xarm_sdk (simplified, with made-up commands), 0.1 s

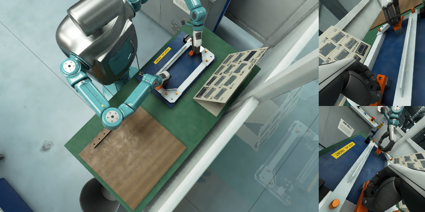R 402 46 76, 0 -1 -100, 31 95 -1, 25, tips 15 28 124, 21 67 125, 4 69 125. L 447 351 78, 0 1 -100, -70 71 1, 25, tips 17 -28 124, 22 -67 125, 3 -70 125. Base. Camera 618 -323 1201, -12 19 -97, 83 56 0
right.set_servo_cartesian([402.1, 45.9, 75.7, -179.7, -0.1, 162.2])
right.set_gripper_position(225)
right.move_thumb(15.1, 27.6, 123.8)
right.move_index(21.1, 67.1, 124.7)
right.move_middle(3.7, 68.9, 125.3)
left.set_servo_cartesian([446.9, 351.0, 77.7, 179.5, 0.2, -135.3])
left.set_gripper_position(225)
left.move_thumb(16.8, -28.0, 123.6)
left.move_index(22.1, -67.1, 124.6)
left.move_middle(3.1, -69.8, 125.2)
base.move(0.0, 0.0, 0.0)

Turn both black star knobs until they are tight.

right.set_servo_cartesian([402.8, 47.2, 75.7, -179.9, 0.0, 141.5])
right.set_gripper_position(95)
right.move_thumb(17.3, 51.3, 115.8)
right.move_index(20.2, 52.8, 120.4)
right.move_middle(4.3, 59.6, 122.2)
left.set_servo_cartesian([447.5, 353.4, 77.7, 179.5, -0.3, -155.9])
left.set_gripper_position(97)
left.move_thumb(16.2, -51.0, 115.4)
left.move_index(20.9, -53.2, 120.4)
left.move_middle(4.3, -59.7, 121.9)
base.move(0.0, -0.1, 0.0)
